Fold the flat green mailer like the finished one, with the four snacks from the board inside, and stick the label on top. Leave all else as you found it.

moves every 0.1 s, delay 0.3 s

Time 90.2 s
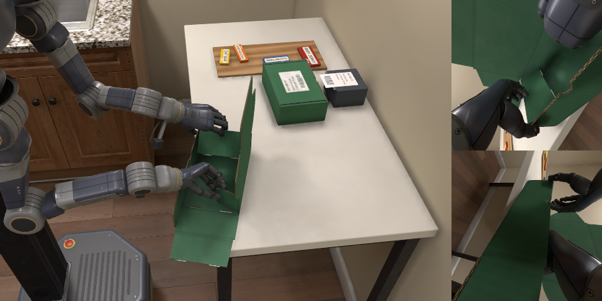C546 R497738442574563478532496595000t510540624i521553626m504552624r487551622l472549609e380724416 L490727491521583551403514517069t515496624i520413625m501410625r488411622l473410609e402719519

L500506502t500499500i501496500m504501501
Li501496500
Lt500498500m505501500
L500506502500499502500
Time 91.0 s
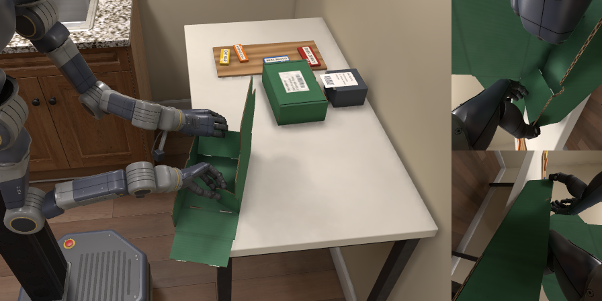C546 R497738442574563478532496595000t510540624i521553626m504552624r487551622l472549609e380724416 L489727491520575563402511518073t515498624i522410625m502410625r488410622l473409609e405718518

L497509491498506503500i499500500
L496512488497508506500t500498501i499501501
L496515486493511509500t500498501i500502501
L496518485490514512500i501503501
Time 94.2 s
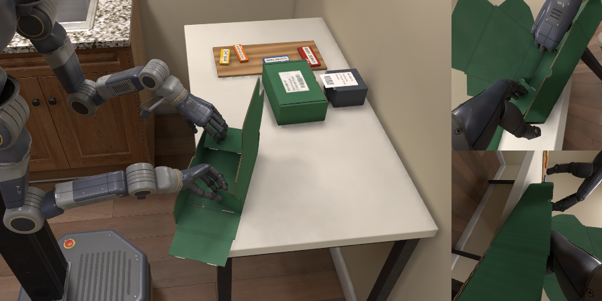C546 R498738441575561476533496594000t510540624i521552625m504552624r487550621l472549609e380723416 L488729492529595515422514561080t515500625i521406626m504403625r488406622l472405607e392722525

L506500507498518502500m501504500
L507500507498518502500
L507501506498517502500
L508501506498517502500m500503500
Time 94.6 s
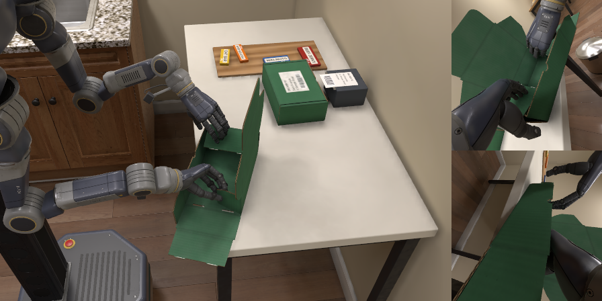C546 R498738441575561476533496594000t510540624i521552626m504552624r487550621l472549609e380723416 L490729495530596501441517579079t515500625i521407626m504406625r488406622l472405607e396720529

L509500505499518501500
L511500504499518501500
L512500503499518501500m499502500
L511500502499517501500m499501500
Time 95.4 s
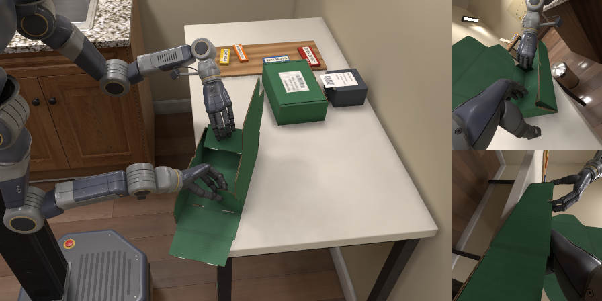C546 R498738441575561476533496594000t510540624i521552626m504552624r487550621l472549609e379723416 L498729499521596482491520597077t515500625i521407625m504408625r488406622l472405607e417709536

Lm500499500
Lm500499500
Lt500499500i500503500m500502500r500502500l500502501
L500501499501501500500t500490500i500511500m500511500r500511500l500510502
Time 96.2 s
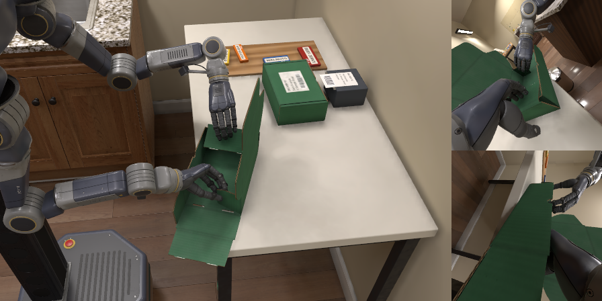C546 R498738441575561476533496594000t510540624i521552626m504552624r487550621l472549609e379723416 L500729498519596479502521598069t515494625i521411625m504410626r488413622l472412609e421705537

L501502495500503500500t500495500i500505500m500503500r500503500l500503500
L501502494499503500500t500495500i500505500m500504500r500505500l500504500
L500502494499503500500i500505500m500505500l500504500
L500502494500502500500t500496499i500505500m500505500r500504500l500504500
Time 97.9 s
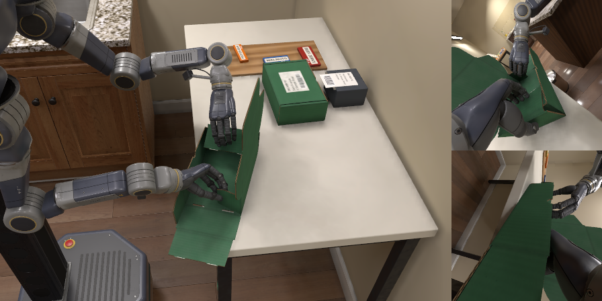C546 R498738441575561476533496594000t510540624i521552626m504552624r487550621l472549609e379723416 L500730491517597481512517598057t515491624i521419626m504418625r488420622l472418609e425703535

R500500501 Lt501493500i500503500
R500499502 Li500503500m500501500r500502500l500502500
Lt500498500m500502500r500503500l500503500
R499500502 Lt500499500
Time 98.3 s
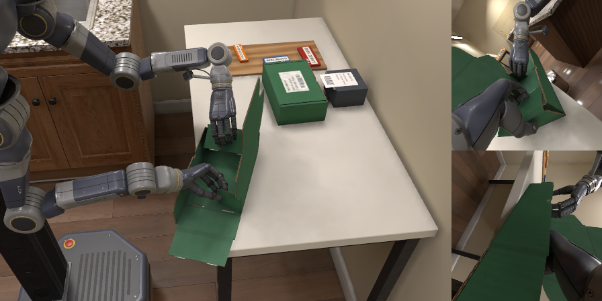C546 R498738441575562476533496594000t510539624i521552626m504552624r487550621l472549609e380724416 L500730491517597481512517598053t515488624i521420625m504420625r488424622l472421609e425703535

Li500501500
Lt500499500
Lm500499500
Lt500499500
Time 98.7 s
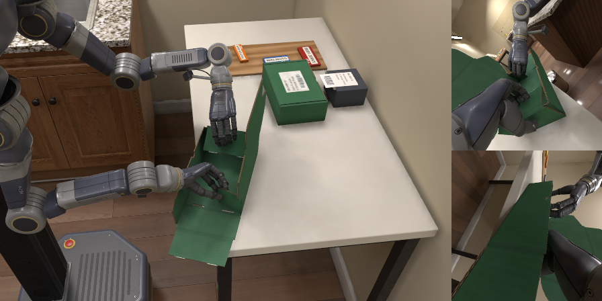C546 R498737441575562476533496594000t510539624i521552626m504552624r487550621l472549609e380724416 L500730491517597481512517598050t515486624i521421625m504422625r488426622l472424609e425703535

L499502500501500500500
L499504501503501500500
L498506501505501499500
L498507501506501499500
L498508500506501499500
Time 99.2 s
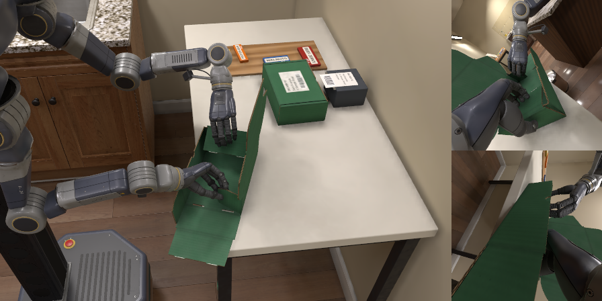C546 R498737441575562476533496594000t510539624i521552626m504552624r487550621l472549609e381724416 L500731491517597481512517598051t515487624i521421625m504421625r488427622l472424609e425703535

L499508500506501499500
L499507500506500499500
L499505500505500499500
L499503500t500502500i500497500m500498500r500491500l500492500
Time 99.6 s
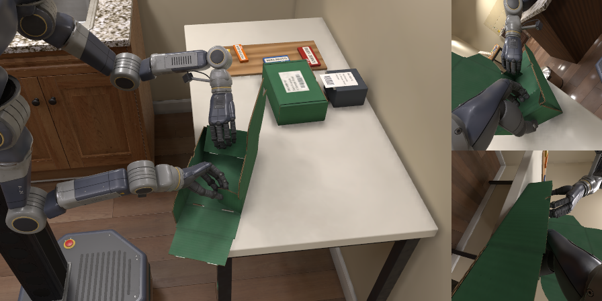C546 R498737441575562476533496594000t510540624i521552626m504552624r487551622l472549609e381724416 L500733491518598489513509599050t515486624i521422625m504421625r488427622l472424609e425703534

Li500496500
Li500496500
hold
hold
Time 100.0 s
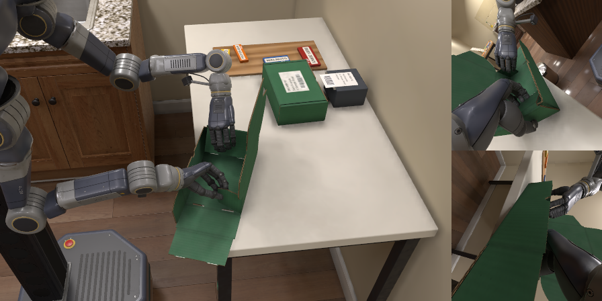C546 R498737441575562476533496594000t510540624i521552626m504552624r487551622l472549609e381724416 L500736491519598496514502599050t515486624i521421625m504421625r488425622l472422609e425703534

L501500503r500501500
L504500505501501500500i501501500
R499501500 L509499505501502500500
L512499504501503499500
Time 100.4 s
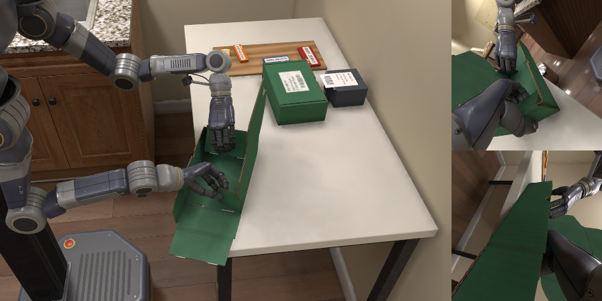C546 R498737441575562476533496594000t510540624i521552626m504552624r487551622l472549609e381724416 L500736492519598495514502599055t515488624i521417625m504419625r488418622l472416609e425703534

R499501500500500501500 L514500502501503498500t500499500i500502500
L514500500500504499500i499503500m501502500
Ri498481491r501496498 L512500499500503499500
L508500499500502499500
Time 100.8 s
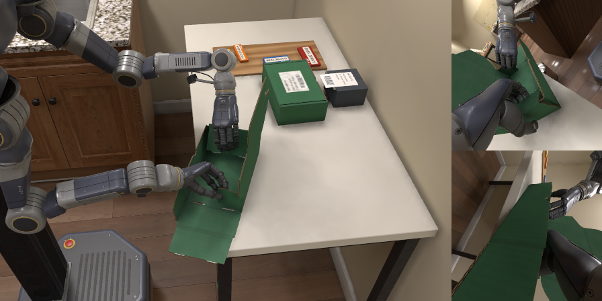C546 R498737441575562477533496594000t510540624i521552626m504552624r487551622l472549609e381724416 L503736493519598496517501599055t515488624i522417625m504418625r488419622l472416609e429700534

L503500499i499503500
Ri498480490 Li499503501
Lm499500500
hold
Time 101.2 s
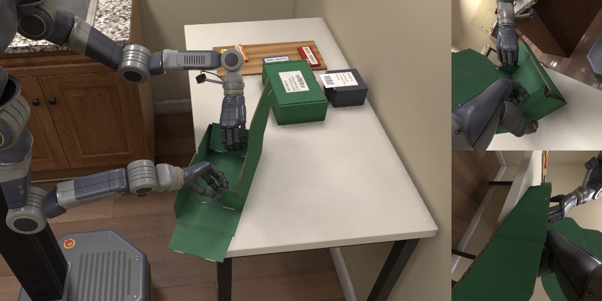C546 R498737442574563477533497594000t510540624i521552626m504552624r487552622l472549609e381724416 L509736493520598495522501598053t515487624i521418625m505419625r488419622l472416609e434694532

Ri497482491
Lt500496500i500502499m500504500r500504500l500504500
L500501502500502500500t500495500i501501499m500505500r500505500l500505500
Ri496484492 L501501503500503500500m500505500r500505500l500505500
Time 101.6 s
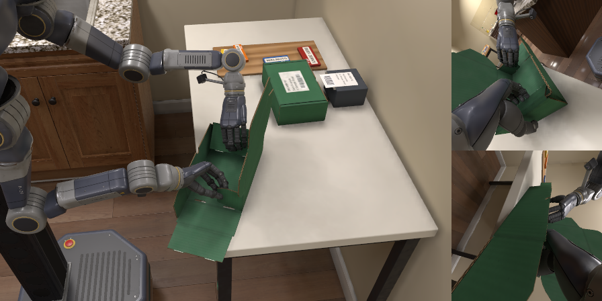C546 R498737441574563477533496594000t510539624i522552626m504552624r487552622l472549609e381724416 L509736493520598495522501598052t515487624i520420626m504420625r488419622l472416609e434694532

L501500503500504500500t500496500m500499500r500505500l500505500
Ri495486494 L501500502500504499500t500496500i500503500m500502500
R499502500t504531486i494491496 L500500502t500494499i500504500
Ri495487494 L500501502i499505500m500504499r500501500l500502500
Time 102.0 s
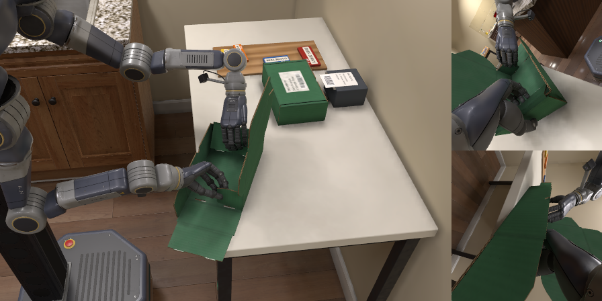C546 R498737441574563477533496594000t511539624i526551625m504552624r487551622l472549609e381724416 L509736494520598494525501597047t515483624i521420625m504423626r488424622l472422609e435693532

Rt505528487i498480490r501494497 L500501502t500495499i500506499m500504499r500502500
Ri496481491 L500500502t500495499i500506499m500505499l501502500
L500500503t500494499i500506499r500502500
L500501504t500493499i500506499m500504499l500502500
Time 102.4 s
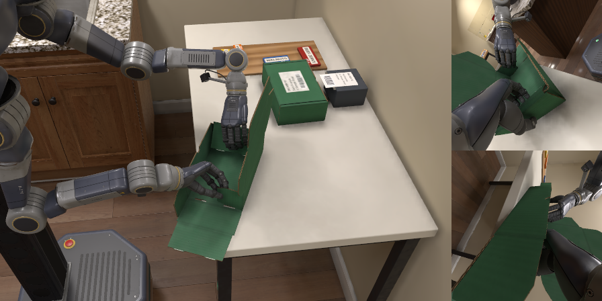C546 R498737442574563477533497594000t511540624i524553626m504553624r487553622l472549609e381724416 L510736494520598493528501596042t515479624i521422625m504424625r488427622l472425609e436691532

L500501504t500493499i500506499m500504499r500502500
L500501503t500493499i500507499m500505499l500502500
L500501503t500493499i499508499m500505499r500502500
L500501503t501492499i499508499m500505499l500502500
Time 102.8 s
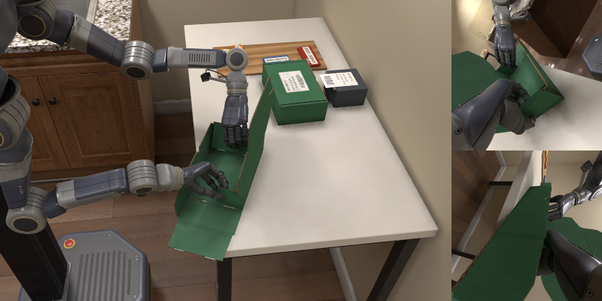C546 R498737441574563477533497594000t511540624i523552626m504553624r487552622l472549609e381724416 L510737496520598493528501596034t515475623i521425625m504427625r488429622l472427609e436691532

L499501503t501492498i500508499m501506499r500502500l500502500
L499500502t501491498i500508499m501506499r500502500l500502500
L499500501t501491498i500509499m500506499r500503500l500503500
Lt501490498i500509499m500506499
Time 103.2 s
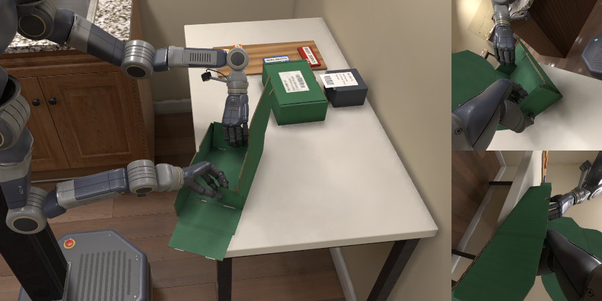C546 R498737442574563477533497594000t511540624i523552626m504553624r487552622l472549609e381724416 L511737497520598493527501596025t515470623i521429624m504430624r488431622l472429609e436691533

Lt501489497i500509498m500506499r500503500l500503500
Lt501487497i500510498m500506499r500503500l500503500
Lt502486496i499510497m500507498r500503500l500503500
Lt502484495i499510497m500507498r500503500l500503500
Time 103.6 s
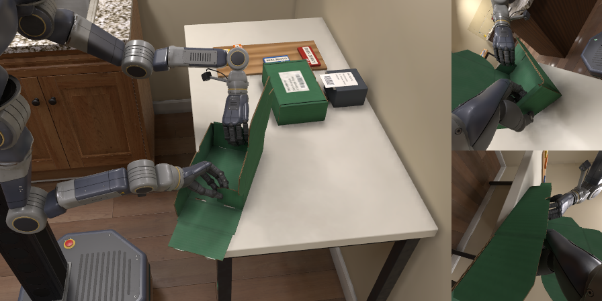C546 R498737442574563477533497594000t511540624i523552626m504553624r487552622l472549609e381724416 L511737497520598494527501596018t515467622i521434625m504434624r488434622l472432609e436691533

Lt502483494i499510497m500507498r500503500l500503500
Lt502482494i500511497m500507498
R500501499 L497499499501499502500t502481493i500511497m500507498r500505498
L495499499501497503500t503479492i500512496m501508497r500505498l501501500
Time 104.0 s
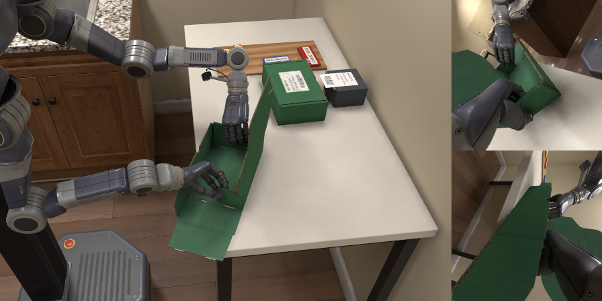C546 R498737442574563477533497594000t511540624i523552626m504553624r487552622l472549609e381724416 L511738498520598494527501596013t515465622i521437624m504437624r488437622l472436609e436691533

R501501498501501501500 L493500499501496504500t503477491i499513495m501509497l501502500
R502501498 L491500499501495506500t503476490i499514495
R503501498500502501500 L490499499502494507500t503475489m500509496
R503501497500502502500 L489500499502493507500t503474489i500515495m500510496
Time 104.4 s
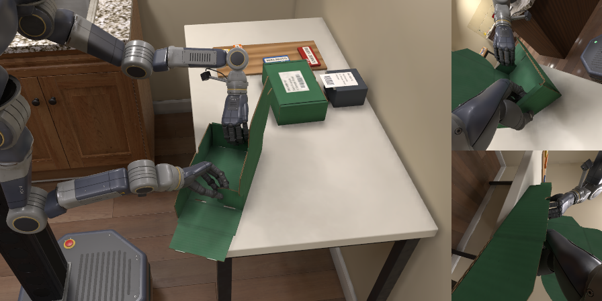C546 R498737441574563477533496594000t511540624i523552626m504553624r487552622l472549609e381724416 L509737497517598495525500597012t515465623i521438625m504438625r487439622l472438609e436691533

R503501498 L490500499501493507500t504473488
R503501498501502501500 L490500499501494507500t504472487i499515494
R502501498501502502500 L489500499501494507500
R502501498500502502500i497484492 L489500499501493507500
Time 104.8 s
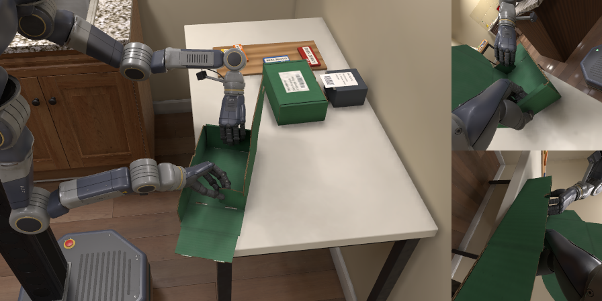C546 R500737441572564476535496594000t510540624i523552626m504553624r487553622l472549609e383724416 L505737497508600498516500599011t515465623i521439625m504439625r487439621l473440609e434693533

R503501498500502502500 L490500499501493508500
R503501498501502501500i498482491 L490500499501494508500
R502501498501502501500t507529487i501479489r501492496 L491500500501495506500
R501501499 L493501500501496505500
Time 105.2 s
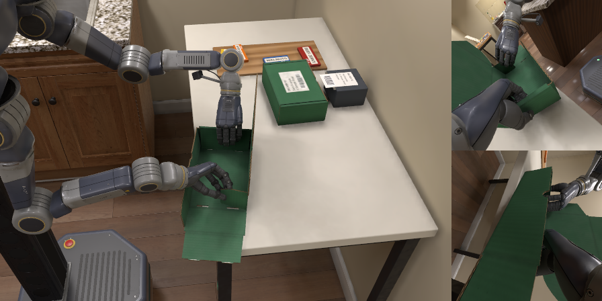C546 R501737441571566474537497593000t509540624i519551625m504553624r487554622l472549609e384724416 L500737496498600500507501600011t515465623i520439625m504439624r487439621l473440609e433695533

Rt507530486i499484492r501492496
Ri498486494r501493497
L499500501500499501500
Ri498487494r502494497
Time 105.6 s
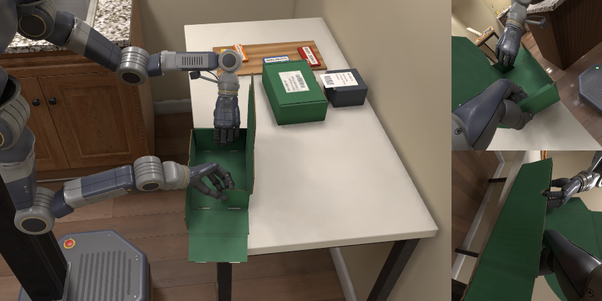C546 R501737441570566474538497592000t509539624i521549624m504552624r486554622l472549609e385724416 L497737495491600500501500600011t515465623i520439624m504439624r487439621l473440609e432696533

Rt505525490i497491496m501496498r501495498
R500501497t502510497i497497498m500498499r500498499 L499501500504500501500
R500502496t500499500i499501500m500501500r499500500l500501500 L499501499508500501500
R500501494t500498500i500502500m499502500r500502500l500502500 L499502498513501500500
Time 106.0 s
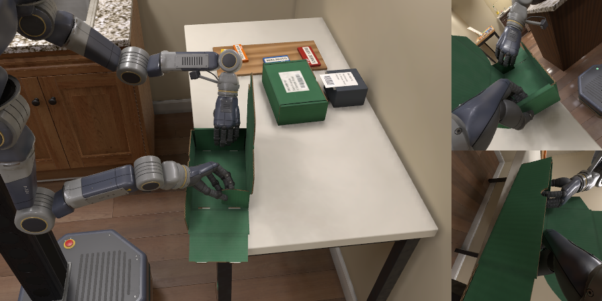C546 R501737441570566474538497592000t510538624i525548625m504552624r487554621l472549609e386724416 L497737495490600500500500600011t515465623i520439624m504439624r487439621l473440609e431697533

R500501493t501498499i501504500m500504500r500503500l500502500 L499504498516501500500
R500501494t501498499i500505500m500505500r500504500l501503500 L499508499513501501500
R500500496t504491500i500514501m500511501r500511500l500518501 L499511500509501501500t503469486i501513495m500508498
R499490498t506490500i500514501r500511500l503517500 L499511501
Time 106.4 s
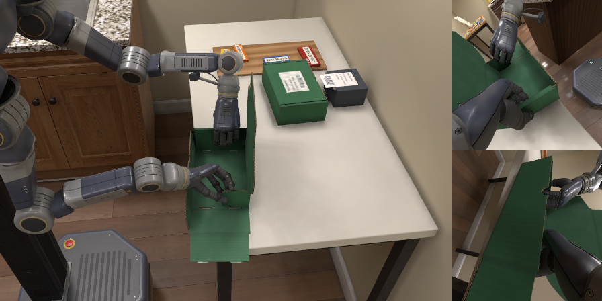C546 R501737439570567474538497592002t508535625i524550625m504554624r486556622l471551609e385724416 L497737495491599513501487599011t515466623i520440624m504439624r487440621l473440609e433695532

R497477500t505494500i498510501m500507501r501507500l503518499
R494462505503502500500t503499500i497504500l502507499
R490453511509505499500r501499500l500501500
R486463523519510498500i499501500l499497500
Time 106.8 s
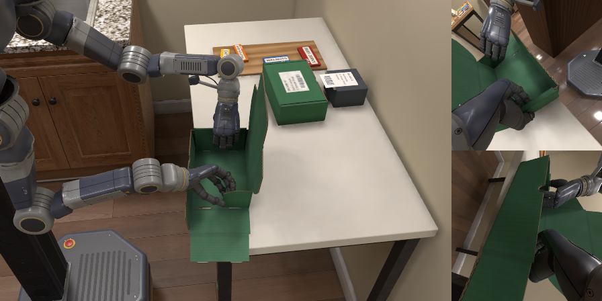C546 R501734437569567474539496592023t513526624i524564625m504565625r486567622l472567610e386724416 L497738495491597523502478597012t516467624i521442623m504440624r488442620l473440609e434694530

R484478534527514497500t500501500
R484487538530516497500 L498509501501500501500
R485490536529515497500
R486491534527514497500
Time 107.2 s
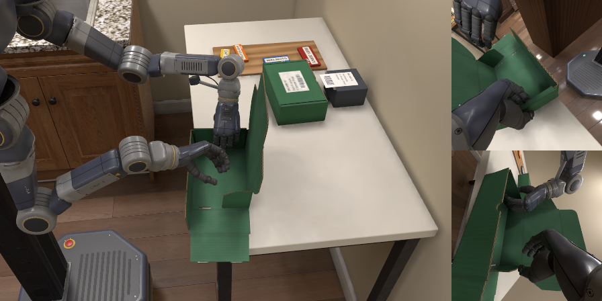C546 R496718445568570480548477585024t515526624i521566625m504566625r487567622l473570609e387724416 L497738495491597523502477597007t516465623i521443622m504442623r488442620l473440609e434694530

R487492531525513497500
R487493529523512497500
R488494530523512498500
R489494532523512498500
